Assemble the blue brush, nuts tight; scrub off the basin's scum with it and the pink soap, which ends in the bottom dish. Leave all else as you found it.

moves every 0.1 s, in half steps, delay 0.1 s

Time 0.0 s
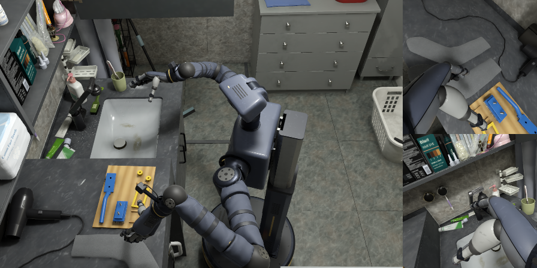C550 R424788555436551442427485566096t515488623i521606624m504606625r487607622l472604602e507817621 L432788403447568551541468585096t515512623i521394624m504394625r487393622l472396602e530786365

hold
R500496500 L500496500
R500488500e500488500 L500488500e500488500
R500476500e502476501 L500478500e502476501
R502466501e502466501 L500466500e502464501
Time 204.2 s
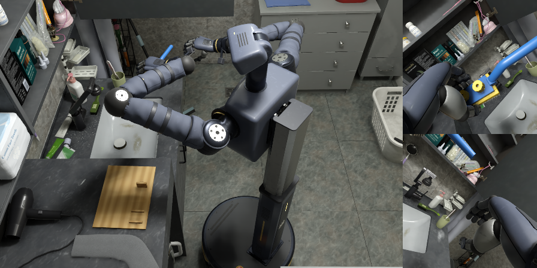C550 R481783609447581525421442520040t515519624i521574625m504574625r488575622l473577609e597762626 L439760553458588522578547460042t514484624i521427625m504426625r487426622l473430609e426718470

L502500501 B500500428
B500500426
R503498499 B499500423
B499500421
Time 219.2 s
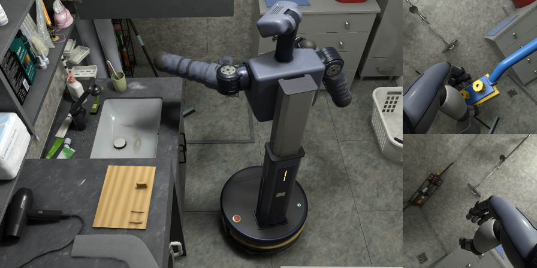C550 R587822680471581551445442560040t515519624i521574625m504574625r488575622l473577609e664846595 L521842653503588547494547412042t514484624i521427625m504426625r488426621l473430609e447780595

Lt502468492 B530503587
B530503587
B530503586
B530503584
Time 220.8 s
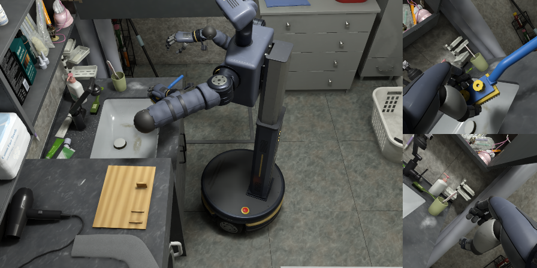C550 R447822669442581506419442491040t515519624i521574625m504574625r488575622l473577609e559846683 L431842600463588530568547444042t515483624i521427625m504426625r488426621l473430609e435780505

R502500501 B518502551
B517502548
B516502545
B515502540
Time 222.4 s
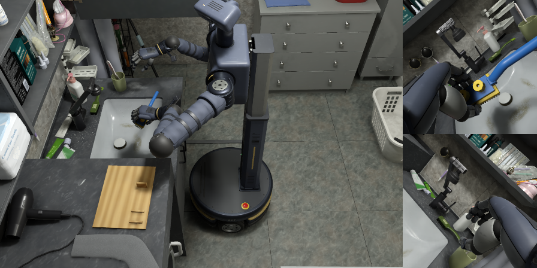C550 R407822634443581486427442464040t515519624i521574625m504574625r488575622l473577609e505846685 L416842564456588515583547471042t515483624i521427625m504426625r488426621l473430609e453780474

B500500500
Rt500498501i501504501m500501500
Rt500489502i501513502m500508501r500490496l501496500
Rt500478501i502522501m501519501r501476482l504478493
Rt501474499i502523499m502527500r502466458l506464475
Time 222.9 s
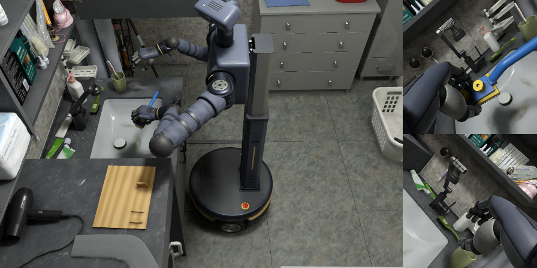C550 R407822634443581486427442464046t514516625i521579627m504576626r488573621l473576609e505846685 L416842564456588515583547471042t515483624i521427625m504426625r488426621l473430609e453780474

Rt501479497i502519497m502524499r502476453l505468459
Rr501490465l502484459
Rr501499487l500497476
Rl501500492
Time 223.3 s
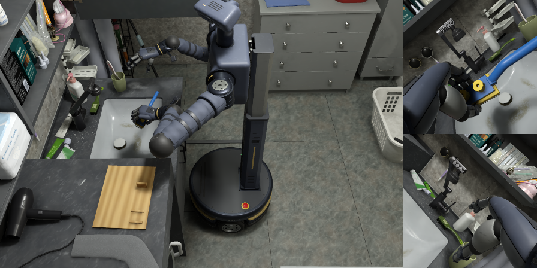C550 R407822634443581486427442464096t515490624i523604625m506604626r490539572l478538570e505846685 L416842564456588515583547471042t515483624i521427625m504426625r488426621l473430609e453780474

Rt500499500r500500498l501500498
Rr500501497l501500498
hold
R500500500t500502501i500496501m500498500 L499500502
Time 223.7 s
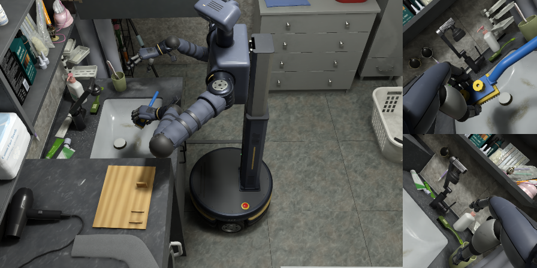C550 R407822634443581486427442464096t515488623i524605624m506606625r490540567l479539561e505846685 L416842564456588515583547471042t515483624i521427625m504426625r488426621l473430609e453780474

R489506496508494503500t500510501i500487501m500489500 L488506509502498501500
R475514491514488507500t500511501i500487501m500488500 L473518516502492501500
R451524483529476514500t500514501i500489500m500488500 L444536531504486499500
R430538476541464521500t500512500i500490500m500488500 L420552546506480500500e445538572
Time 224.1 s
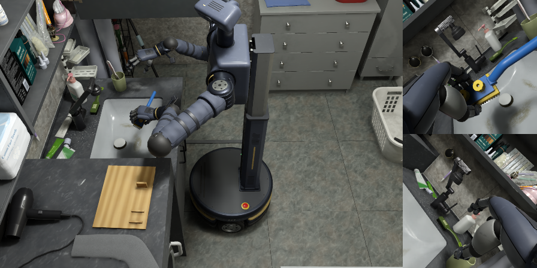C550 R404824632441580488432443455081t515498624i524592626m506595625r490540567l479539560e503845686 L412844566455588514584548475042t515483624i521427625m504426625r488426621l473430609e450782476

R414546472550456526500t500513500i500490500m500488500 L407566548508478501500e447546583
R409548470554452527500t500512500i500490500m500488500 L404576545508476503500e460560584
R408546466554452527500t500512500i500490500m500488500 L406584533506480502500e474562575
R407544463550456526500t500510500i500489500m500488500 L407590523504488501500e483554568
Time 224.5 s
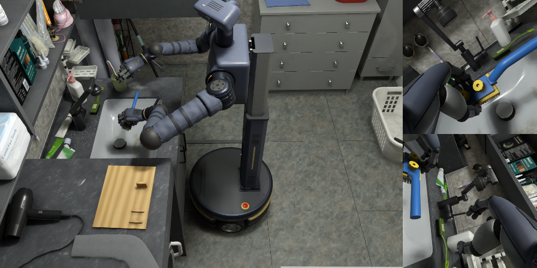C550 R385833627430571496462458418054t515512625i524581626m506581626r490540567l479539560e488834696 L392859576452587511587549491042t515483624i521426625m504426625r488426621l473430609e440793493

R399544461545464522500t500509500i500489500m500489500 L407596510504492501500e491552561
R391542455539472516500t500508500i500493500m500495500e398462452 L412600503504494501500e496554560
R387538448536476513500t500503500i500496500m500496500 L426590499504494501500e501552558
R390534445533478514500t500503500 L441576498e502546554
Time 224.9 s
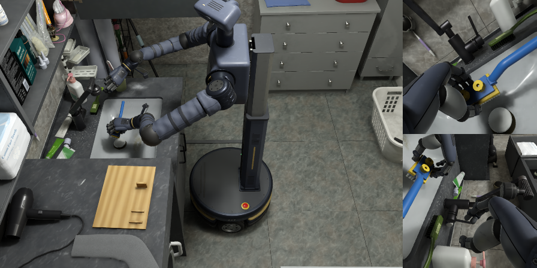C550 R362842618421561499488484402031t515523625i524569626m506570626r490540567l479539560e467824692 L373880578451587510587549497042t515483624i521426625m504426625r488426621l473430609e438804507

R403524443526484511500t500502499i500497499m500497499r500500499l500500499 L460560499
R421516441514490507500t500502500i500499500m500499500 L475546498
R442508448508496503500 L488526498500498500500
R460504458i500501500
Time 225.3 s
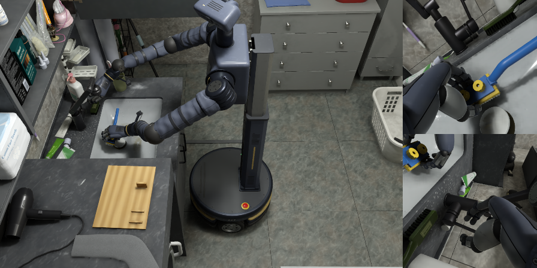C550 R342847607417556501499499400027t515525624i524567625m506567625r490540566l479539559e449817675 L365892578451587510587549498042t515483624i521426625m504426625r488426621l473430609e439812516

R480500474
hold
R501498498
hold
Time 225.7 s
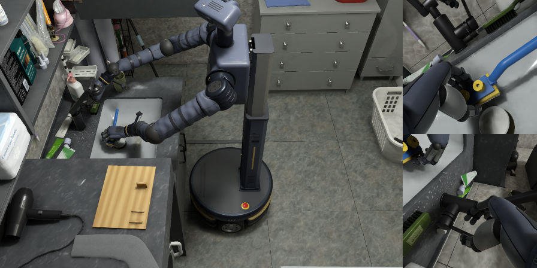C550 R338847602417556501499500400027t515526625i524568625m506568626r490540566l479539559e444815667 L365893578451587510587549499042t515483624i521426625m504426625r488426621l473430609e439813517

hold
R483500500t500502500i500499500m500499500
R466500501t500505499i500498500m500497499
R458498498t500501500i501500500m500499500
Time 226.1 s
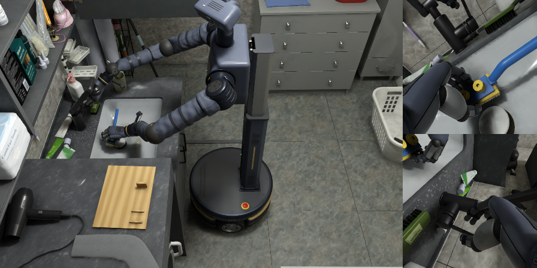C550 R336847603417556501499500400026t515526625i524567625m506567626r490540566l479539559e443814666 L365893578451587510587549499042t515483624i521426625m504426625r488426621l473430609e439813517

R462500499i500499500
R477498500
hold
hold
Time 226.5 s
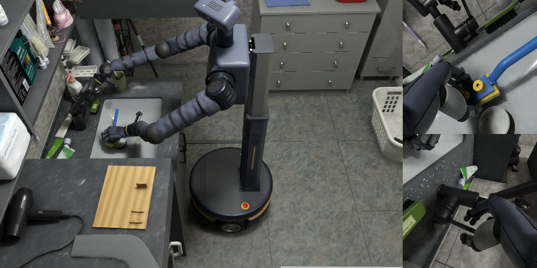C550 R330848602417556501499500400024t515527624i524566625m506566625r490540566l479539559e440811658 L365893578451587510587549499042t515483624i521426625m504426625r488426621l473430609e439813517

Rt500504500i500496500m500495500 L502500501
Rt500505500i500495500
Rt500505500i500495500m500495500
Rt500505500i500495500m500494500
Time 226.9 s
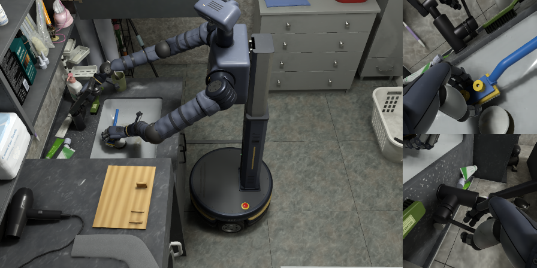C550 R330847603417556501499500400017t515531625i524562625m506562626r490540566l479539559e440811658 L365893578451587510587549499042t515483624i521426625m504426625r488426621l473430609e440814517

Rt500505500i500495500m500495500
Rt500505500i500495500m500494500
Rt500505500i500495500m500494500
Rt499500500i500499500m500494500
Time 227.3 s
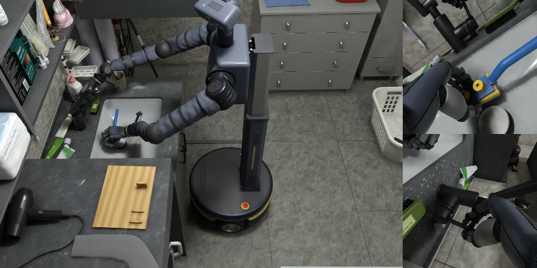C550 R330847603417556501499500400007t515535625i524558626m506556626r490540566l479539559e440811658 L365893578451587510587549499042t515483624i521426625m504426625r488426621l473430609e440814517

Rt500504499i500498499m500499499
Rt500508497i499496498m500499498r500500499l500501499
Rt501513496i499494498m500498498r500500497l500500497
Rt501513496i498493498m500497498l501500497 L500498500
Rm500497498r500500497l501500497
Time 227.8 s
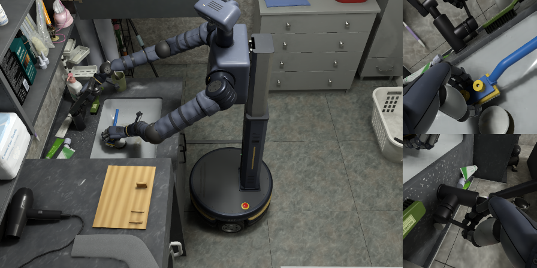C550 R330847603417556501499500400004t515536625i524557626m506553624r490540565l479539558e440811658 L365893578451587510587549499042t515483624i521426625m504426625r488426621l473430609e440814517

Ri498492497r500500497l501501497
hold
Rr500500497l500500498
Rr500500497l500500498
hold
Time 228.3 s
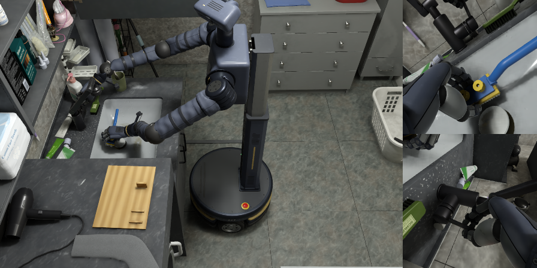C550 R329847603417556501499500400003t515536625i523557625m506552624r491540560l479540554e440811658 L365893578451587510587549499042t515483624i521426625m504426625r488426621l473430609e440813517

R502502505496500501500
R502504511489500500500i499493498m499498499r499501498l500501499
R501506515487500500500
R500508519489500500500 Lt501468492r501503500
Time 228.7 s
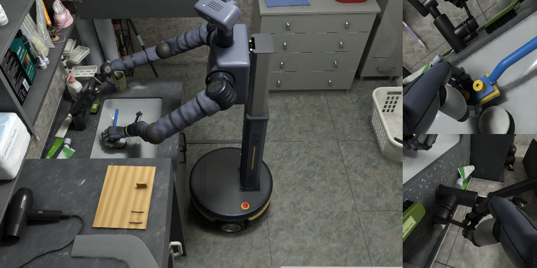C550 R330848603417556498499495400003t515538624i524558626m506553624r490540557l479540552e440812658 L365893578451587510587549499042t515483624i521426625m504426625r488426621l473430609e440813517

R501508515t502510497i498490497m500496499r500502499l500501499
hold
hold
hold
